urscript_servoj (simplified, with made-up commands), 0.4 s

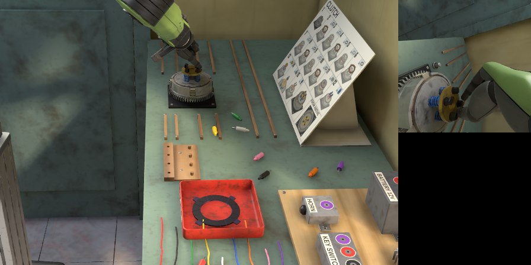R joints -29 54 88 -13 13, 381 -533 107, 27 -54 -79, 92 38 6, 7, tips 14 31 125, 15 62 126, 6 43 74, -10 40 66. Torso joints 918. Base. Camera -1148 -604 814, 85 3 -53, 5 -100 3
servoj([-0.5013, 0.9405, 1.5312, -0.2211, 0.2278])
rq_move(238)
set_thumb([0.014, 0.031, 0.125])
set_index([0.015, 0.062, 0.126])
set_middle([0.006, 0.043, 0.074])
set_ring([-0.010, 0.040, 0.066])
set_torso([0.918])
set_base([0.000, 0.000, 0.0000])

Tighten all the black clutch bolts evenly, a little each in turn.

servoj([-0.4980, 0.9362, 1.5280, -0.2210, 0.2270])
rq_move(255)
set_thumb([0.015, 0.037, 0.124])
set_index([0.016, 0.056, 0.125])
set_base([0.000, 0.000, 0.0002])
